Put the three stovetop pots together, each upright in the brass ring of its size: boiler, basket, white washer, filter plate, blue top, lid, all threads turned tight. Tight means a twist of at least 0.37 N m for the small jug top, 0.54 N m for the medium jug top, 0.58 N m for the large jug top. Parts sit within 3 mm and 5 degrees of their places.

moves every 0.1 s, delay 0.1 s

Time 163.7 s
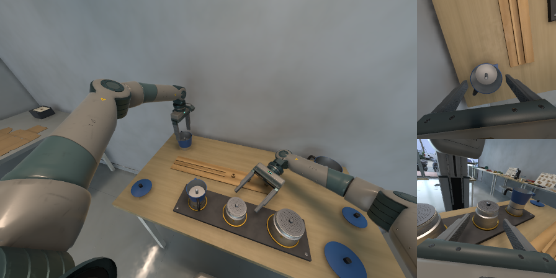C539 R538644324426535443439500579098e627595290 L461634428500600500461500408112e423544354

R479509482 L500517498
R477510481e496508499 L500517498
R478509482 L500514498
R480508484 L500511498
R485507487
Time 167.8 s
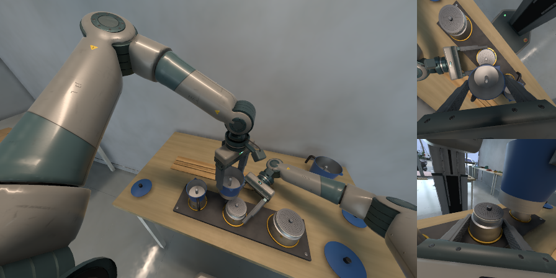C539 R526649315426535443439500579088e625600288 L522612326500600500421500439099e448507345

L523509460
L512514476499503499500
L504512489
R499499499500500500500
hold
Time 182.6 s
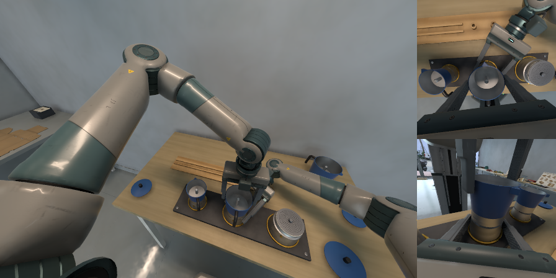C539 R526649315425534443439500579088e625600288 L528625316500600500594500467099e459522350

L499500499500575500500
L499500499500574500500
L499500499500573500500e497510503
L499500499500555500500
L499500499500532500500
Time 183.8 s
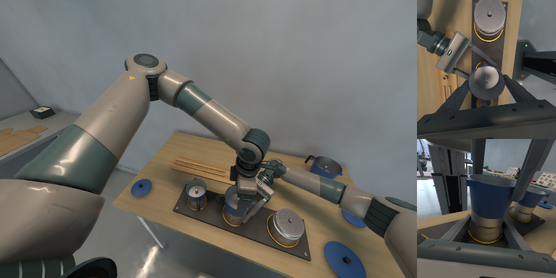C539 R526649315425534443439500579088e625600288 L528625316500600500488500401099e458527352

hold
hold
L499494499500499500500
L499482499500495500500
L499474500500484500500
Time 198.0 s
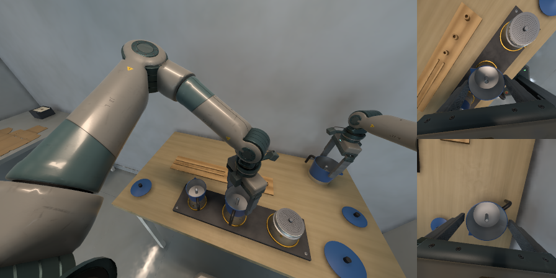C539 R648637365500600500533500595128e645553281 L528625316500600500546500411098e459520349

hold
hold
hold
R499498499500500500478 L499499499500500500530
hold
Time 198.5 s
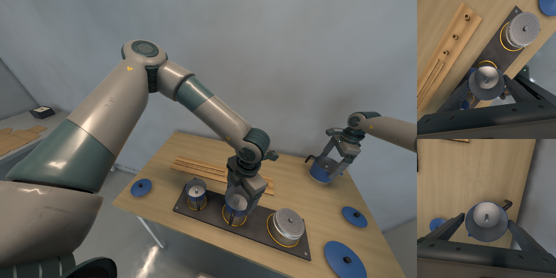C539 R648638365500600500533500595126e645553281 L528625316500600500546500411098e459520349

L499498499
R498497499
R498491499
R497483498500498500500
R490474493501491500500
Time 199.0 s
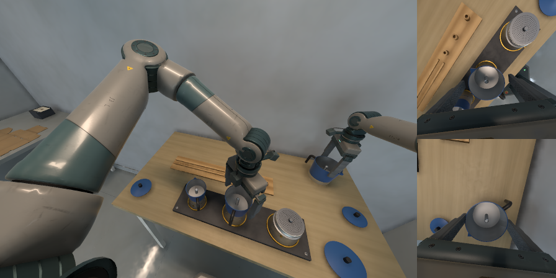C539 R648637365500600500532500595115e645553281 L527625316500600500546500411128e459520349

R480470485501481500500 L498497499
R468468476500470499500 L498492499
R461470470500463500500 L499484499e497490498
R456472467499458500500 L500475502499499500500e493486497
R455475466499457500500 L501470508498497500500e489486497
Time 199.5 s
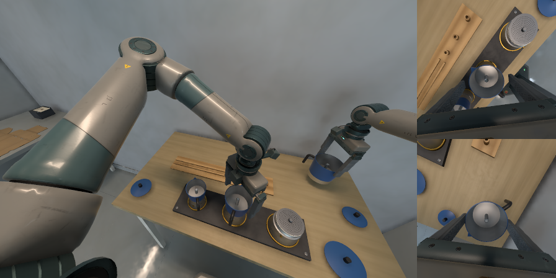C539 R638626358500600501498499600115e649547274 L527622316500600500546500411128e458519349

R454478466499456500500 L505476521494493499500e482499502
R454480466499456500500 L509485536490489499500
R454481466499456500500 L514495549485483499500
R454482467499456501500 L519502554482479500500
R454483466499456501500e503492492 L523508553478476502500
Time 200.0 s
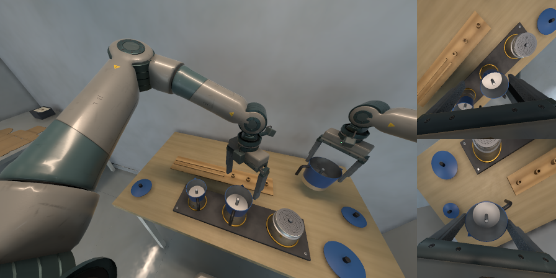C539 R620618344501600501440500580115e653543266 L531615329501599487558489419128e451519350

R454484465499456500500e500491497 L528511548476474504500
R454485465499456500500e499490499 L531514536474472506500
R454485465499456500500 L534517524474472508500
R454486466499456500500 L536519507473472510500
R454486466499456500500 L537521492473474512500
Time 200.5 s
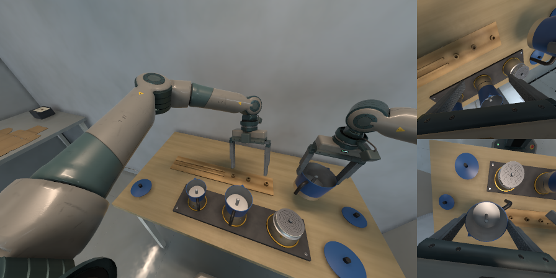C539 R602612330500600501404500528115e654539263 L544620346505589454585472455128e458539354

R454488466499456500500 L539522475472475514500
R454489465499456501500e493494512 L539523462473477516500e549550487
R453490466499456501500e491493514 L538523451475480516500e544547483
R454492466500456500500e490493517 L535522445477483515500e537544484
R454495467500457500500e487495521 L531523443479486514500e532543483
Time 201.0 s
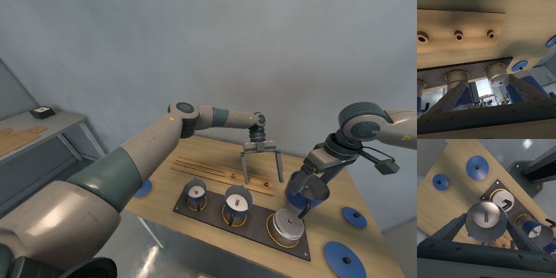C539 R583608316500600500406500466115e652537266 L560630334509566425598482496128e477560350

R457498468500459500500e486497522 L527523445482489512500
R464503474499466500500e488501521 L521523454486492510500
R473507480499475500500e491504517 L515521465490494507500
R484507488499485500500e494504511 L508514479
hold
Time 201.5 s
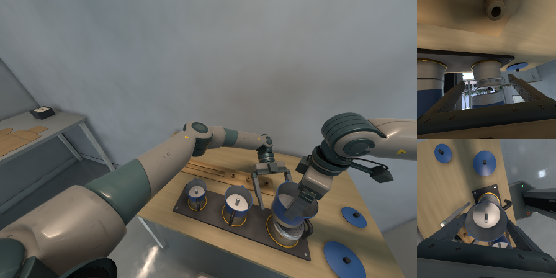C539 R569609306500600501434501425115e647535275 L570640315511549414599499512128e488575344

R496500498
hold
hold
hold
hold
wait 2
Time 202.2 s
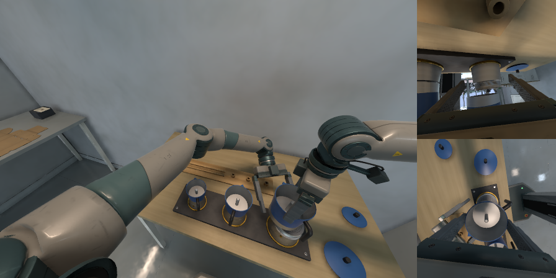C539 R567610305500600500437500422115e646535276 L571641313512548413599500513128e488577344

L499500497
L499502495
L499503493
L499503493
L499502493
L499502493
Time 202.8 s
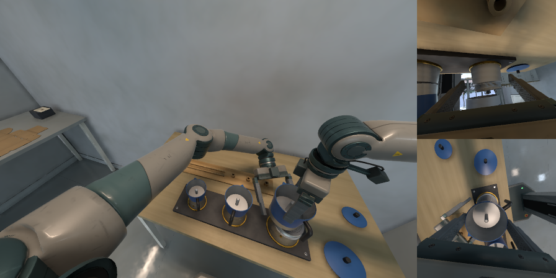C539 R567610305500600500437500422115e646535276 L571642312512548413599500513128e488578344

L499502493
L499502493
R500499498 L500502493
R502500496 L500502493
R504501495 L500502493
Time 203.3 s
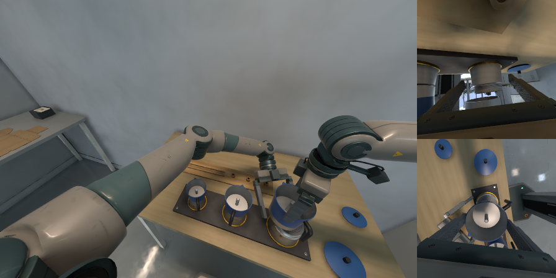C539 R568610305500600500437500422115e646535276 L571643309512548413599500513128e488578344

R504501494 L499503493
R504500495 L499503493
R504500495 L499503493
R504500495 L499502493
R504501495 L499502493
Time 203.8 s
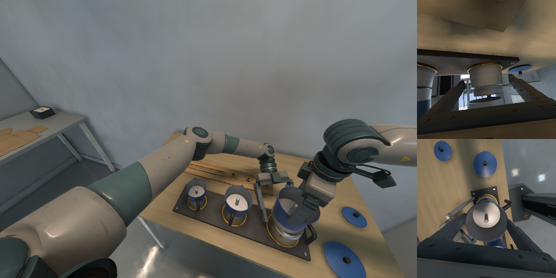C539 R570611303500600500437500422115e648536273 L572645307512549413599500513128e488579343

R504501495 L499502493
R503501495 L500502493
R503502495 L500502493
R502503496 L500502493
R501504497 L499502493
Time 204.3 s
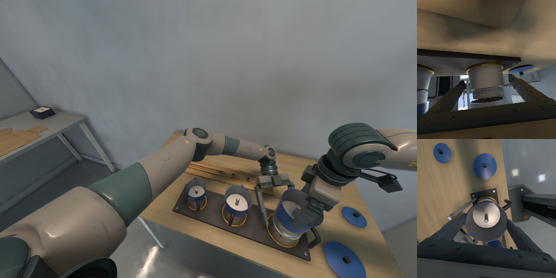C539 R572612301500600500437500422115e650538271 L572646304512548413599500513128e488580343

R499505498 L499502493
R498505499 L499502493
R498505499 L499502493
R499505499 L499503493
R499506499 L500503493
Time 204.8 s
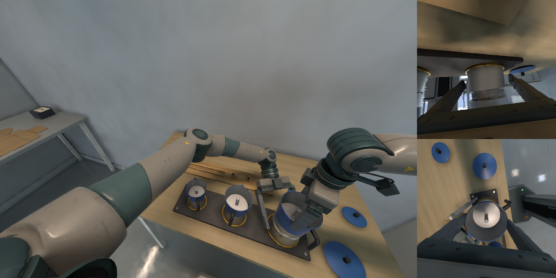C539 R572615301500600500437500422115e650540271 L572647301512548413599500513128e487581343

R499506499 L500503493
R499505500 L500502493
R498503500
hold
R498498499
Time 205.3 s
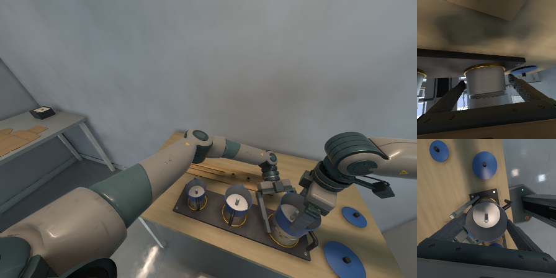C539 R572617301500600500437500422115e650542271 L573649299512548413599500513128e488582343

L498498500
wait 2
L499499499
hold
L499499499500500500460
L499499499500500500460
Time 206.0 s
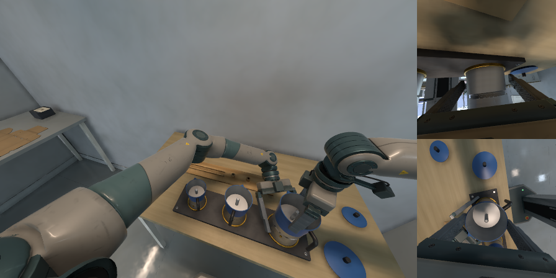C539 R572617301500600500437500422115e650541271 L573649299512548413599500513128e488582343

L498499499500500500460
L499499499500500500490
R499499499500504500500 L499499499500500500490
R499499499500524500500 L499499499500500500490
R499499499500547500500e501501499
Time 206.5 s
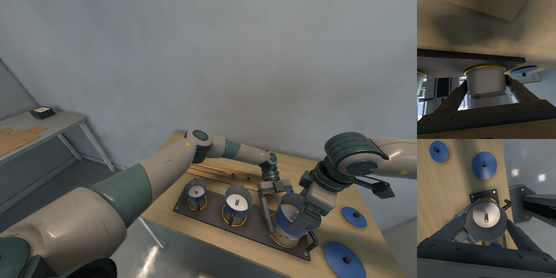C539 R572617301500600500436500424115e650541271 L573649299511548413599500513105e488582343

R498499499500565500500
R498499499500572500500e500497500
R498499499500574500500
R499499499500574500500e500496499
R499499499500574500500
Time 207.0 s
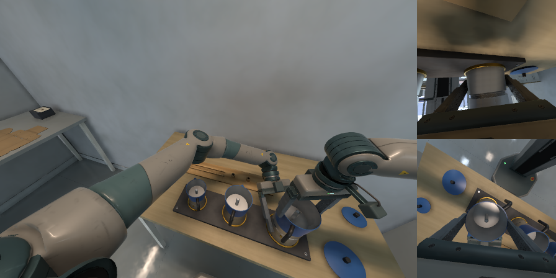C539 R572618301500600500400500506115e650541271 L573649299511548413599500513105e488582343

R499499499500574501500e500498498
R499499499500574500500
R498499499500574500500e500496500
R498499499500574500500
R499499499500574501500
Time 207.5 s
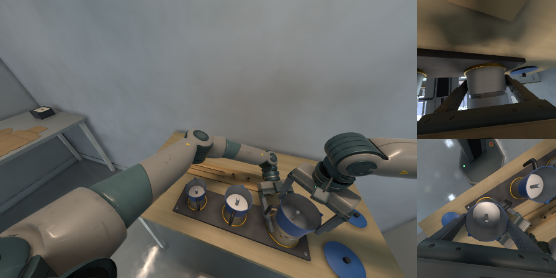C539 R572618301500600500457500590115e650540271 L573649299511548413599501513105e488582342

R499499499500574501500e500499498
R499499499500574501500
R499499499500574500500e499497500
R499499498500574500500
R499499498500574500500e499498500
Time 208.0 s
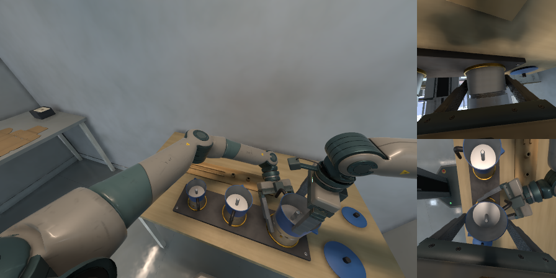C539 R572618301500600500559500581115e650539270 L573649299511549413599501513105e488582343

R499499498500574500500
R498499498500574501500e498496500
R498500498500574501500
R498500498500574501500
R498500499500574501500e499498500
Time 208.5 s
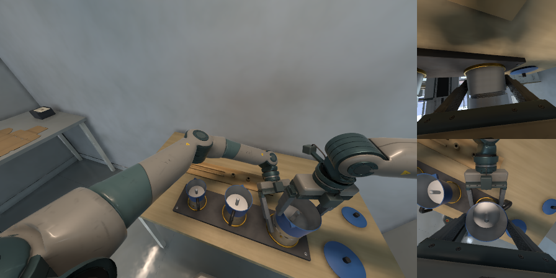C539 R572618301500600501599500487115e650537270 L573649299511548413599500513105e488582343

R498500499500574501500
R498500499500574501500
R498499499500574501500e500499499
R498500499500571501500
R498499499500551501500
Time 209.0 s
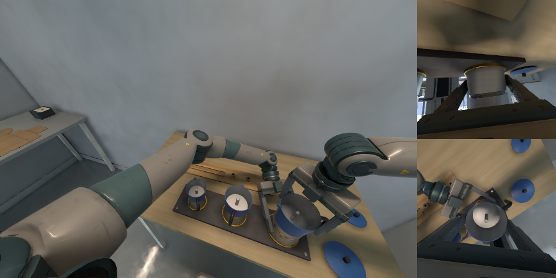C539 R573618301501600500536500407115e649536271 L573649299511548413599500513105e488582343

hold
hold
R498499499500502500500
hold
hold
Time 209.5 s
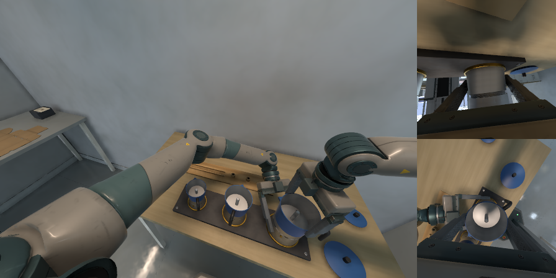C539 R572618301500600500503500400115e649536271 L573649299511548413599500513105e488582343

hold
R498500499500501500513
hold
hold
hold
R499492499500498500500
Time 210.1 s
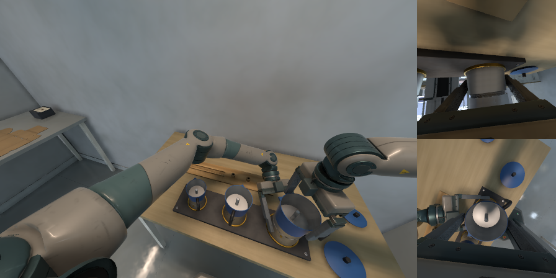C539 R572618301500600500502500400128e649536271 L573649299511548413599501513105e488582343

R499479499500494500500e500487495
R499474500500480500500e500485494
R498480499500459500500e502491495
R498491499500441500500e502501498
R498497499500430500500e502506500
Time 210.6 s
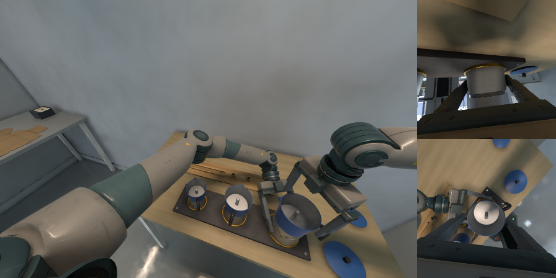C539 R572611301500600500529500404128e649532269 L573649299511548413599501513105e488582343

R499499500500427500500
R499499500500426500500
R499499499500427499500e502508501
R498499499501427500500
R498499499501427500500e500505500
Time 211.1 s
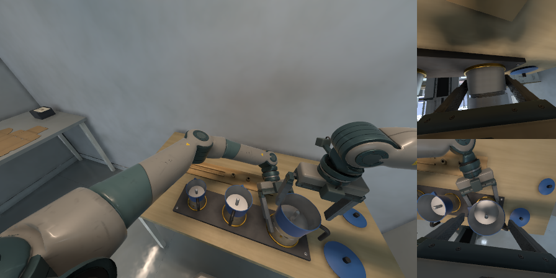C539 R572611301500600500597500477128e650535270 L573649299511548413599501513105e488582343

R498499499500426500500
R499499499500426499500
R499499499500426499500e501507501
R499500499500427500500
R498499499500427500500e501505500
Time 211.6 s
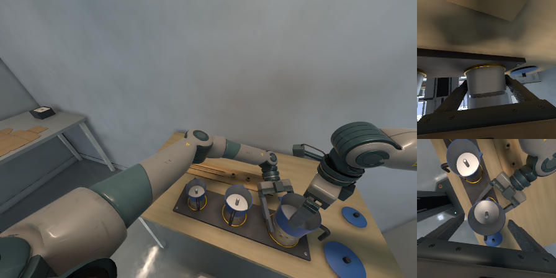C539 R572611301500600500567500574128e650537270 L573649299511548413599501513105e488582343

R498499499500427500500
R498499500500427500500
R499499499500427499500e502507500
R499499500500427499500
R499499499500426499500e500504501
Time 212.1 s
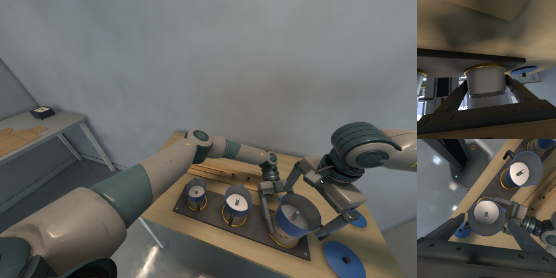C539 R572611301500600500469500595128e651540270 L573649299511548413599501513105e488582342

R498499499500426500500
R498499499500426500500
R499499499500427500500e500507500
R499499499500427499500
R499499499500427499500e500504501
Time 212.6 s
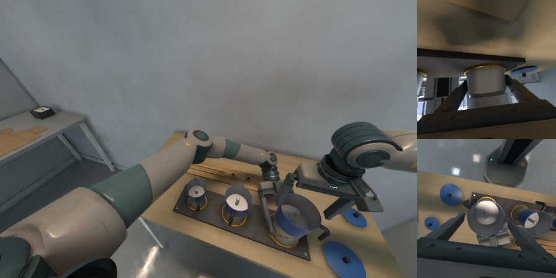C539 R572611301500600500402500519128e651542270 L573649299511548413599501513105e488582343

R498499499500426499500
R498499499500426500500
R498506499500439500500e500511501
R499519499500462500500e501515500
R499524499
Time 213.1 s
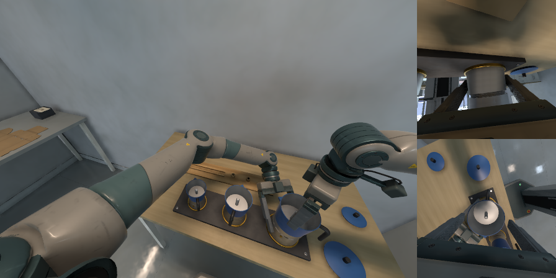C539 R572612301500600500431500427128e651545271 L573649299511548413599501513105e488582343

R499518499
hold
hold
hold
R499499500500500500460
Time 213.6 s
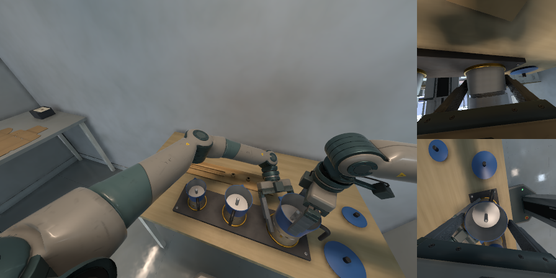C539 R572618301500600500437500422128e651549271 L573648299511548413599501513105e488582343

R499499500500500500460
R498499499500500500460
R498499499500500500490
R498499499500504500490
R498499499500524500490
R498500499500547500500
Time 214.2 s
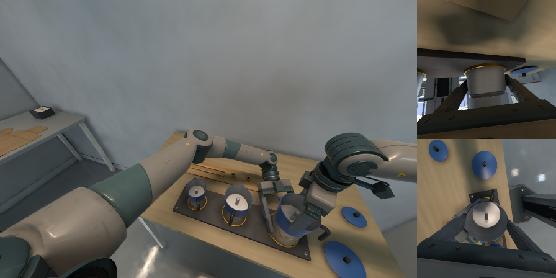C539 R572618301500600500437500423115e651549271 L573648299511548413599500513105e488582343

R498500499500565500500e500499500
R498500499500572500500
R498500499500574500500
R499500499500574500500e499498500
R499500499500574500500
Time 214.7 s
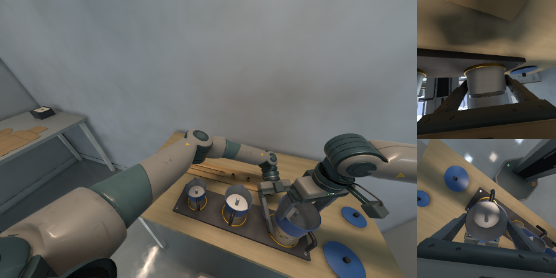C539 R572618301500600500400500495115e651549271 L573649299511548413599500513105e488582343

R499500499500574500500
R498500499500574500500e501499500
R498500499500574500500
R498500499500574500500e500496500
R498500499500574501500
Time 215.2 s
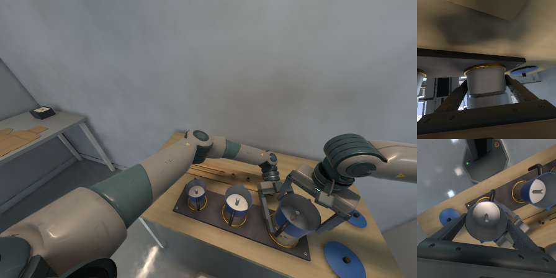C539 R572619301500600500448500585115e651548271 L573649299511548413599501513105e488583342

R499500499500574501500
R499500499500574501500e500499498
R498500499500574500500
R498500499500574500500
R498500499500574500500e500498500
